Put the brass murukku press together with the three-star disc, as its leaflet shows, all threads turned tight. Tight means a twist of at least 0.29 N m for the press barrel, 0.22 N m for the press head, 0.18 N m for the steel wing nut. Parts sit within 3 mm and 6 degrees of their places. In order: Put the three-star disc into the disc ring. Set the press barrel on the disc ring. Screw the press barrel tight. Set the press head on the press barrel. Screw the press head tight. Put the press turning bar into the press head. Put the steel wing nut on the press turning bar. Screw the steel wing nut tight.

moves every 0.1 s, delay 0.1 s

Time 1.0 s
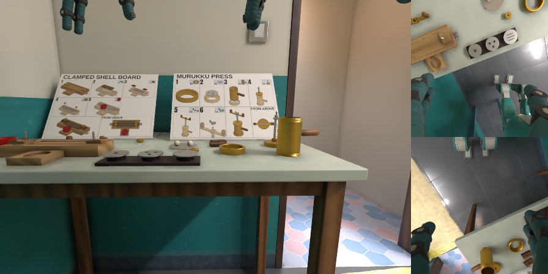C510 R530471307500600500408500540126t500425646i512574647m488574647e590425262 L448459345500600499592500461126t500575645i512426647m488426647e396434304 E523509

hold
R500498500e501503502 L500498500
R500492500e501507507 L500492499e500492498
R500484500501500500500e501505508 L500484499e500484497
R500478499e499499507 L500478499501500500500e500480498
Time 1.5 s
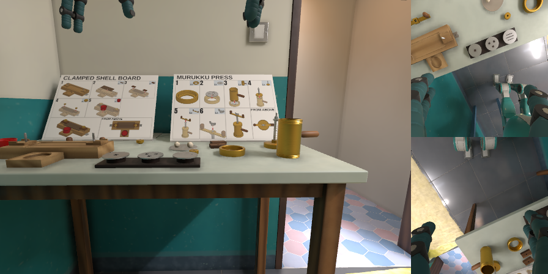C510 R530470307500600500408500540126t500425646i512574647m488574647e590428263 L448458345500600499592500461126t500575645i512426647m488426647e397435303 E523509

R500473499e497494506 L499473499e501479499
R499472500501500499500e495490504 L499472499e502477499
R499474500e495486501 L500474500e501476498
R500478499e496484499 L500477500501500499500e500478498
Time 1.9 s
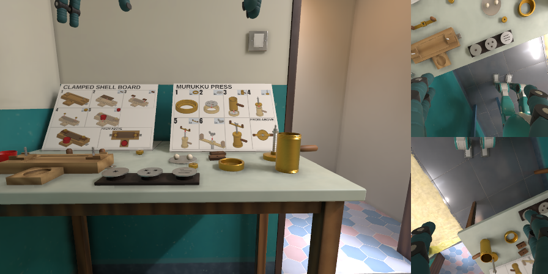C510 R529468305500600502408500540126t500425646i512574647m488574647e588436264 L447457343500600500592500461126t500575645i512426647m488426647e397435302 E523509

R500478499e496483498 L500477499e500479497
R499479500e496484497 L500479499e501479497
R500481500e496486497 L500481499e501480498
R500478500501500500500e495484495 L500479500e501478497
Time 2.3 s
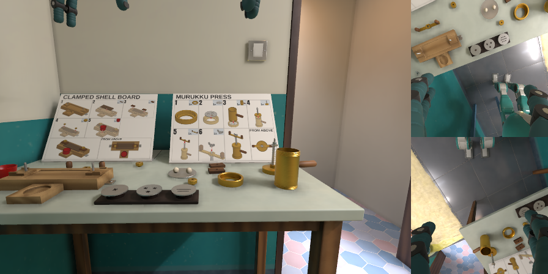C510 R529469304501600502408500540126t500425646i512574647m488574647e586439262 L446457342501600501592500461126t500575645i512426647m488426647e396436299 E523509

R499478500e494483494 L500478500e502477496
R500481500e493485494 L500481500e503480496
R501486500499500500500e493490495 L501486501e503484498
R501491502e492493494 L501491502499500501500e504485497
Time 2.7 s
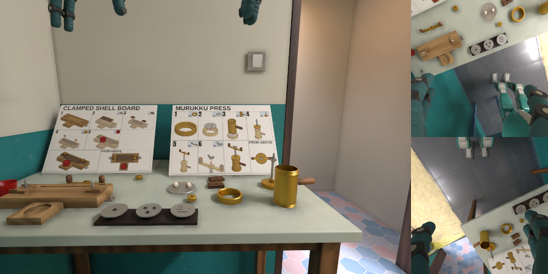C510 R528471302501600502408500540126t500425646i512574647m488574647e582444259 L446460341501600501592500461126t500575645i512426647m488426647e397438297 E523509

R501498503499500501500e492499495 L502498503e504487496
R501503502498500501500e496505499 L501504503499500501500
R501505501 L500505502
hold
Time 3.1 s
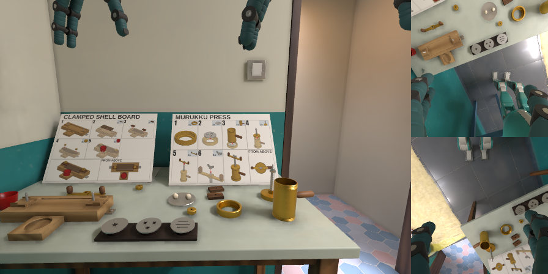C510 R528479303499600499408500540126t500425646i512574647m488574647e579450257 L446468341499600499592500461126t500575645i512426647m488426647e398441295 E523509

R499494500
hold
E500507
E500529
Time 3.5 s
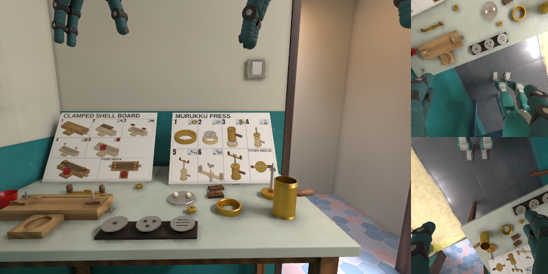C510 R528478303500600500408500540126t500425646i512574647m488574647e580450257 L446467341499600499592500461126t500575645i512426647m488426647e398441296 E523509

E500558
E500580
E500583
E500562
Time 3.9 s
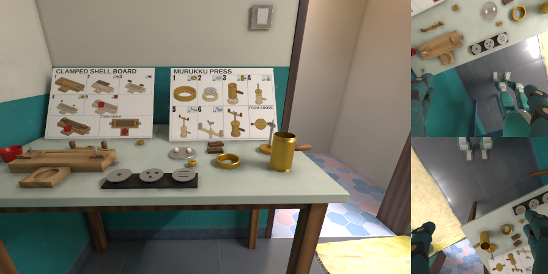C524 R528472303500600500408500540126t500425646i512574647m488574647e579444257 L446460342499600499592500461126t500575645i512426647m488426647e398435296 E523524

hold
hold
hold
hold
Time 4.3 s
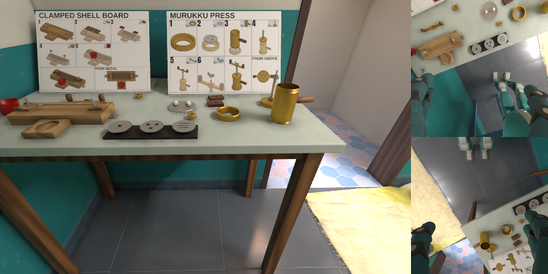C533 R528468304500600500408500540126t500425646i512574647m488574647e579440259 L446456343499600499592500461126t500575645i512426647m488426647e398431297 E523533

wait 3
E510498
E534494
E562488
E579484
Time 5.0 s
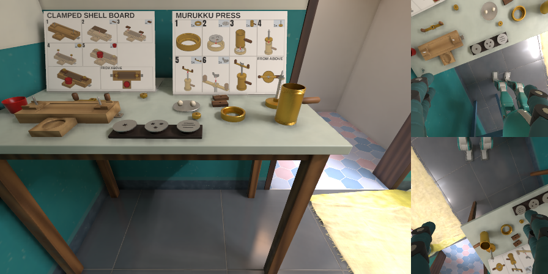C533 R532468303500600500410500544126t500425646i512574647m488574647e581440255 L451456345499600499590500457126t500575645i512426647m488426647e401431301 E526533

E575485
E550490
hold
hold
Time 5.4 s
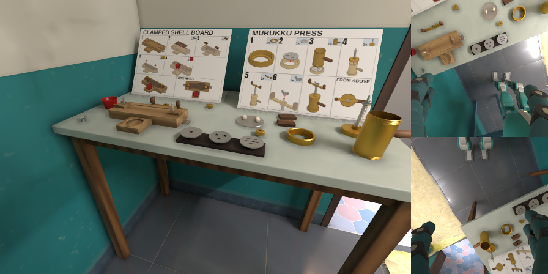C529 R554469289500600500428500569126t500425646i512574647m488574647e586441228 L489458353499600500573500432126t500575645i512426647m488426647e429432327 E543529

hold
hold
hold
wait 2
B507500506
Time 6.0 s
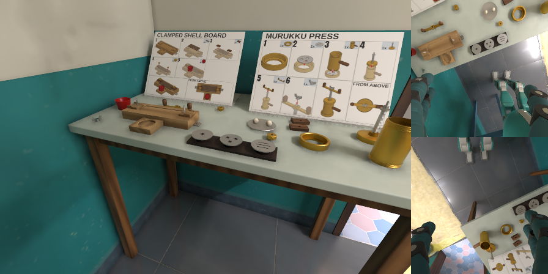C529 R556469287500600500430500571126t500425646i512574647m488574647e586442225 L493458354499600500571500430126t500575645i512426647m488426647e432432329 E545529

B518501517
B531503529
B543504539
R502502504 B552505547
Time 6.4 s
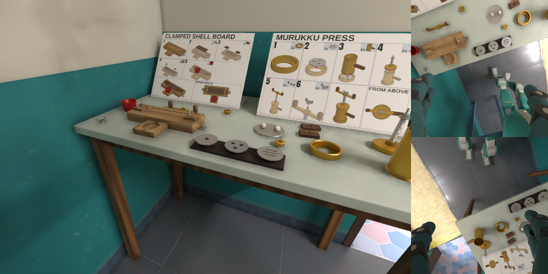C529 R556469287500600501430500571126t500425646i512574647m488574647e585442223 L493458353499600500571500430126t500575645i512426647m488426647e433432328 E545529

B558506553
B561506556
B562506558
B560507556
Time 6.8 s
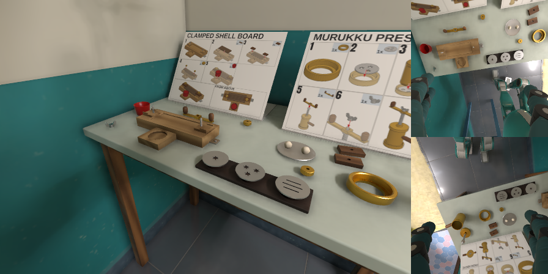C529 R556469287500600500430500571126t500425646i512574647m488574647e584442221 L493458354499600500571500430126t500575645i512426647m488426647e432432328 E545529

B555506551
B547505544
B538503535
B527502525
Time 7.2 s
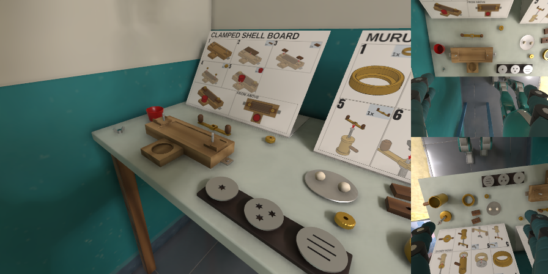C529 R556469287500600500430500571126t500425646i512574647m488574647e584441222 L493458354499600499571500430126t500575645i512426647m488426647e432432327 E545529

B513501513
hold
hold
hold
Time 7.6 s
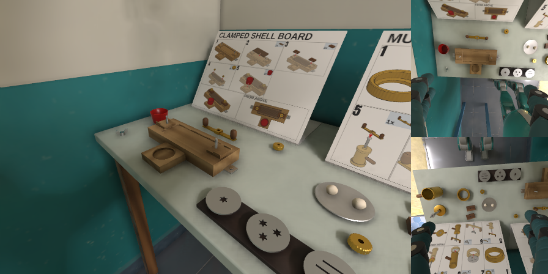C529 R556469287500600500430500571126t500425646i512574647m488574647e586442226 L493458354499600499571500430126t500575645i512426647m488426647e432432329 E545529

hold
hold
hold
hold
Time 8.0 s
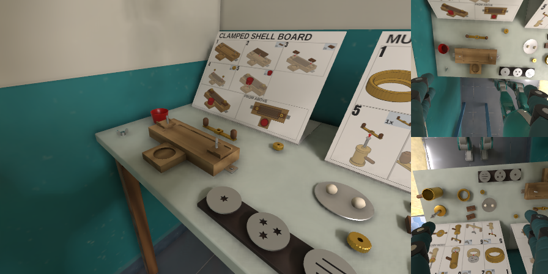C529 R556469287500600500430500571126t500425646i512574647m488574647e586442225 L493458354499600499571500430126t500575645i512426647m488426647e432432329 E545529

L500499499
hold
hold
E492500
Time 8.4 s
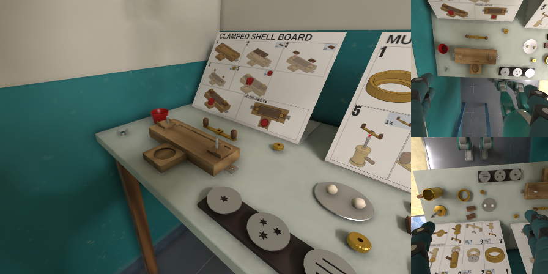C529 R556469287500600500430500571126t500425646i512574647m488574647e586442225 L493458354499600500571500430126t500575645i512426647m488426647e432432329 E545529

E469500
E436500
E404500
E383500
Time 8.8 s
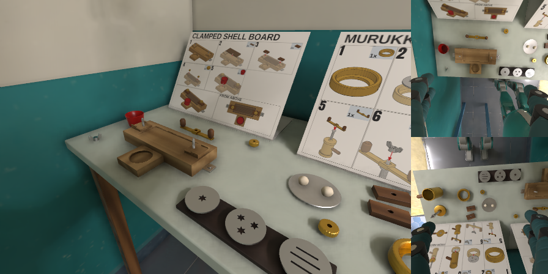C529 R545469295500600500419500559126t500425646i512574647m488574647e585442240 L473458351499600499582500442126t500575645i512426647m488426647e416432317 E536529

E379500
E393500
E422500
hold
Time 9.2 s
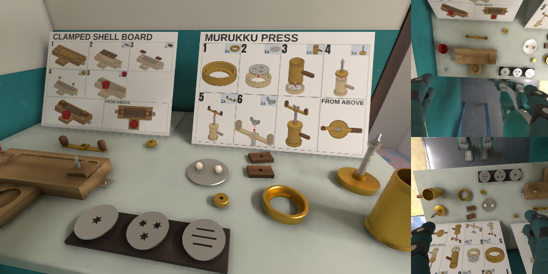C529 R506469309500600500401500513126t500425646i512574647m488574647e567442279 L416458323500600499599500488126t500575645i512426647m488426647e383432266 E507529

hold
hold
hold
hold
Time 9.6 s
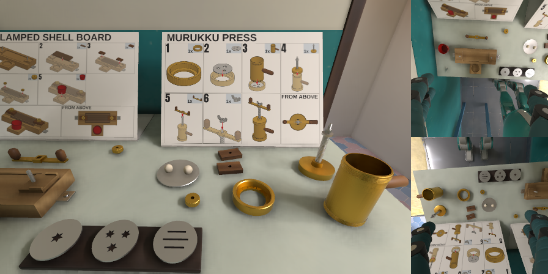C529 R497469309500600500400500503126t500425646i512574647m488574647e561442286 L406458314500600499600500499126t500575645i512426647m488426647e379432254 E501529

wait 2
R498494499500498500500t500507500i500493500m500493500e499491497
R496491497500494500500t500512500i500488500m500488500e499484495
R492505493500486500500t500511500i500489500m500489500e500488497
R487527490500479500500t500509499i500490499m500490499e501497500
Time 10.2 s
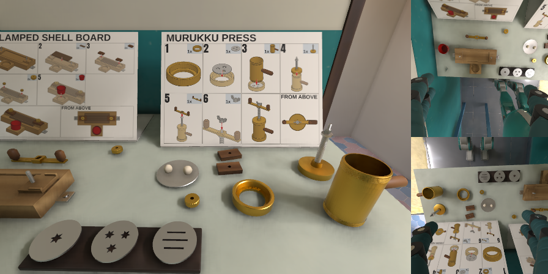C529 R496467308500600500400500498118t500431646i512567647m488567647e561438284 L406458314500600499600500499126t500575645i512426647m488426647e379432253 E501529

R483542488500473500500t500507500i500489500m500489500e500500500
R482549486500470500500t500506500i500489500m500489500e497508502
R481553485499469500500t500506500i500488500m500488500e493521506
R481556485499469500500t500507500i500489500m500489500
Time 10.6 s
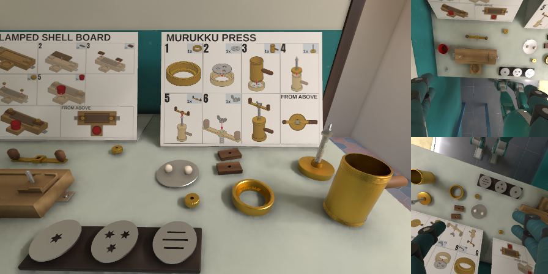C529 R489483303500600501408500461095t500442646i512554647m488554647e561439285 L406458314500600499600500499126t500575645i512426647m488426647e379432253 E501529

R481554486500470501500t500507500i500496500m500496500
R480553486500469501500t500508500i500495500m500495500
R480554486500469500500t500508500
R481554486500469500500t500501500
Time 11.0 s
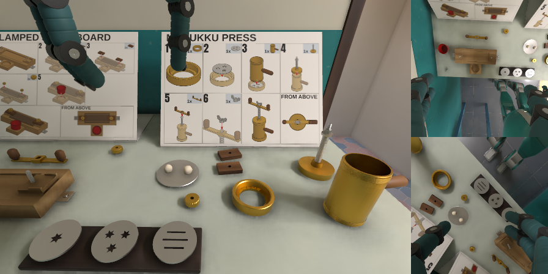C529 R480508297500600500437500422078t500450646i512545647m488545647e555453288 L406458314500600499600500499126t500575645i512426647m488426647e379432253 E501529

R481554486500469501500t500512499i500487499m500487499
R481552486500471501500t500502500i500499500m500499500
R484547488500475501500t500503500
R488540491500480501500
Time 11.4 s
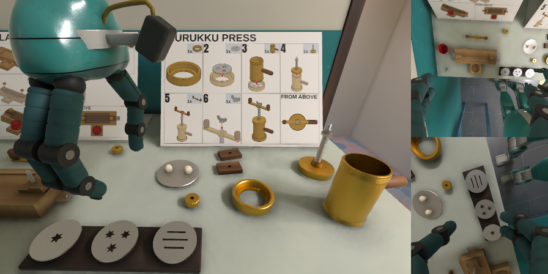C529 R472532290500600500478500402061t500459646i512537646m488537646e547467288 L406458314500600499600500499126t500575645i512426647m488426647e379432253 E501529

R494529495501489500500
R498520498501496500500
R499510500
hold
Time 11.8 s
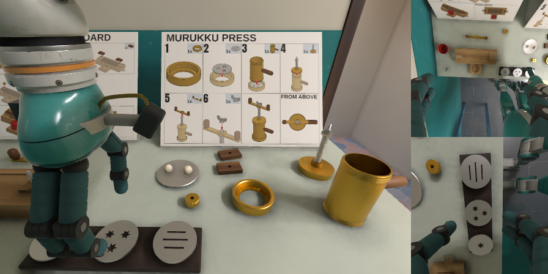C529 R469545288500600500498500400067t500457646i512541647m488541647e543475286 L406458314500600499600500499126t500575645i512426647m488426647e379432253 E501529

hold
hold
R500507500
R499515500
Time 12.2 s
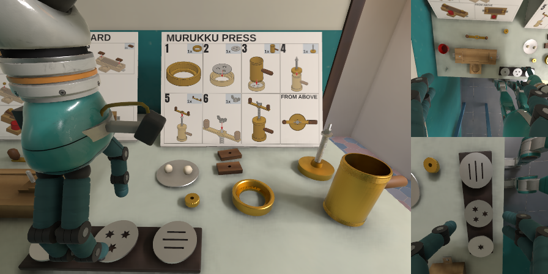C529 R468547288500600500498500400067t500457646i512541647m488541647e543476286 L406458314500600499600500499126t500575645i512426647m488426647e379432253 E501529

R499520501
R499521502
R500519500
R500514500
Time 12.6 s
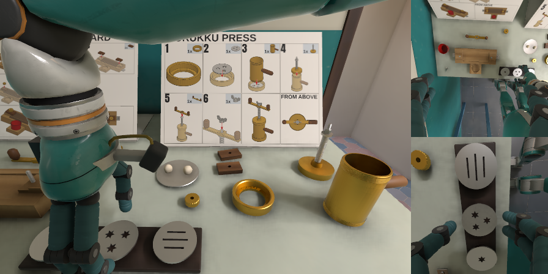C529 R468555288500600500498500400067t500457646i512541647m488541647e542480285 L406458314500600499600500499126t500575645i512426647m488426647e379432253 E501529

R500507500
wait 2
R500500500t500504500i500496500m500496500
Rt500505500i500495500m500495500
hold
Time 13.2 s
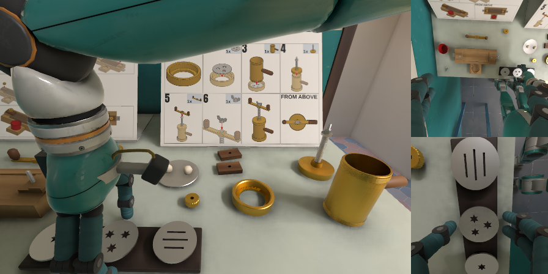C529 R468558288500600500498500400066t500458646i512541647m488541647e542483285 L406458314500600499600500499126t500575645i512426647m488426647e379432253 E501529

Rt500505500i500495500m500495500
Rt500501500i500499500m500499500
Rt500505499i500496499m500496499
Rt500509498i500494499m500494499
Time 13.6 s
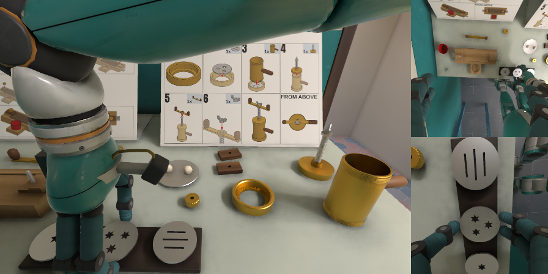C529 R468558288500600500498500400056t500463646i512536647m488536647e542483285 L406458314500600499600500499126t500575645i512426647m488426647e379432253 E501529

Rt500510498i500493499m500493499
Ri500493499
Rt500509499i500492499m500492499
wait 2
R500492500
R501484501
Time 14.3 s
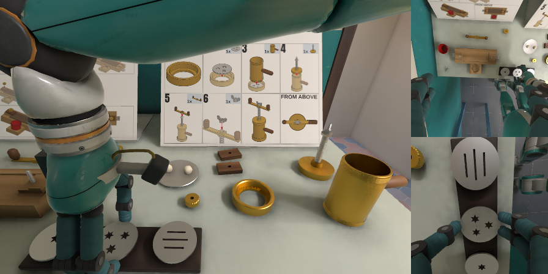C529 R468558288500600500498500400051t500465645i512534646m488534646e542483285 L406458314500600499600500499126t500575645i512426647m488426647e379432253 E501529

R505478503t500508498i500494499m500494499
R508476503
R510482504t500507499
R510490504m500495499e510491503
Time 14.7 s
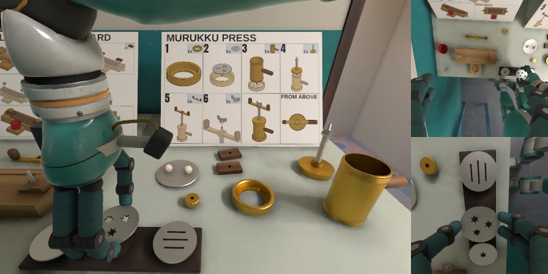C529 R470549289500600501498501400051t500465645i512534646m488534646e544478286 L406458314500600499600500499126t500575645i512426647m488426647e379432253 E501529

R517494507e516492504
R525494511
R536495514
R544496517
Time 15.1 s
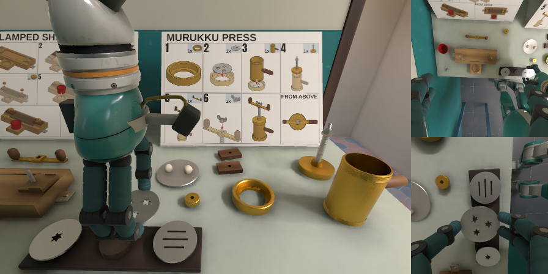C529 R478546292500600500498500400051t500465645i512534646m488534646e552474288 L406458314500600499600500499126t500575645i512426647m488426647e379432254 E501529

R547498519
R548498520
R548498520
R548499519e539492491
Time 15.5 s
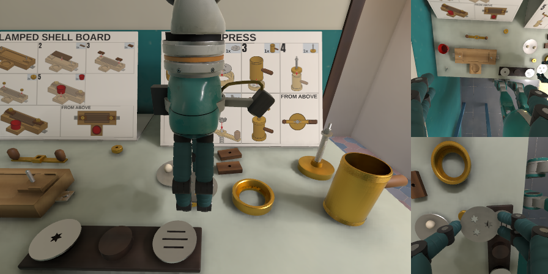C529 R498544301500600500498500400051t500465645i512534646m488534646e571473287 L406458314500600499600500499126t500575645i512426647m488426647e379432254 E501529

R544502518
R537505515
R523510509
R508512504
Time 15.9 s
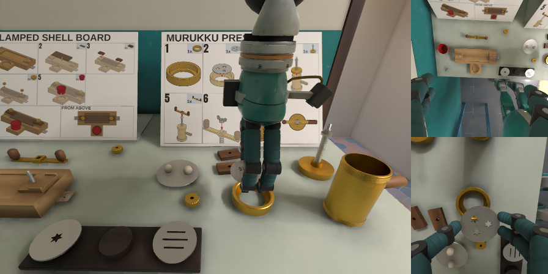C529 R517545309500600500498500400051t500465645i512534646m488534646e587471283 L406458314500600499600500499126t500575645i512426647m488426647e379432254 E501529

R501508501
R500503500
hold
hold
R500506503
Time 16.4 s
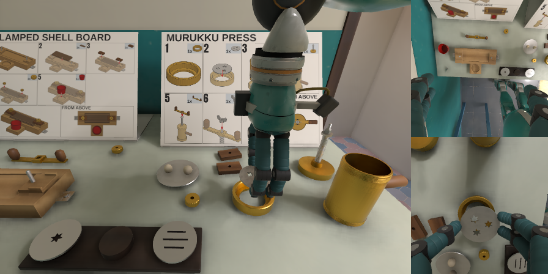C529 R520549310500600500498500400051t500465645i512534646m488534646e588473282 L406458314500600499600500499126t500575645i512426647m488426647e379432254 E501529

R499512505
R499514504
R500512503
R500511501
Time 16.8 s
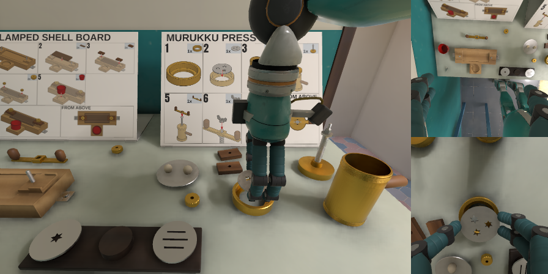C529 R519553311500600500498500400051t500465645i512534646m488534646e587475283 L406458314500600499600500499126t500575645i512426647m488426647e379432254 E501529

R500509500
R500505500
hold
hold
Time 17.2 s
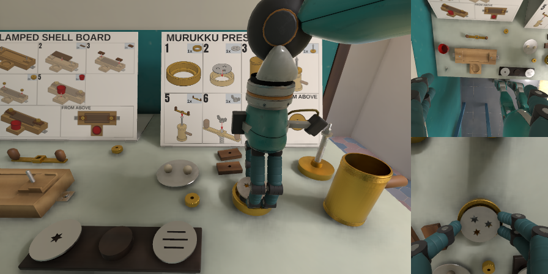C529 R519557311500600500498500400051t500465645i512534646m488534646e586478282 L406458314500600499600500499126t500575645i512426647m488426647e379432254 E501529

Rt500503500i500498500m500498500
Rt500501500i500500501m500500501
Rt500499500i500502500m500502500
Rt500497500i500503500m500503500
Rt500496500i500504500m500504500
